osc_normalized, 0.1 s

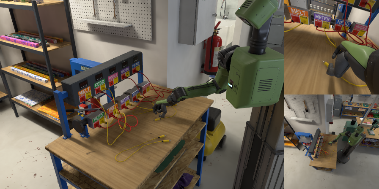R 405 -354 26, 31 15 -94, 51 -86 3, 10, tips 18 29 106, 18 65 107, 7 43 74, -10 40 66. Base. Camera 633 880 855, -9 -88 -47, -99 13 -3

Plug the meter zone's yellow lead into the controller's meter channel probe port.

[0.003, 0.016, -0.023, 0.048, -0.070, -0.004, 0.77, 0.000, 0.000, 0.000, 0.000, 0.008, 0.001, 0.000, 0.000, 0.000, 0.000, 0.000, 0.000, 0.000, 0.000, 0.000]
